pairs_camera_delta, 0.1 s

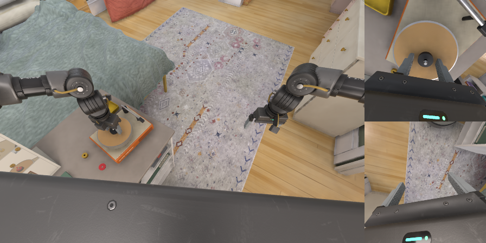R 351 26 710, -1 50 87, -100 -8 3, 110. L -322 38 730, -3 51 86, 96 26 -13, 56. Base. Camera 754, 2 -51 -86

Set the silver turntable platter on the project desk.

R: position x=+0 y=+0 z=+0 | L: position x=+0 y=+0 z=+1 grip=-40 | base forward=+0 left=+0 turn_left=+0.0
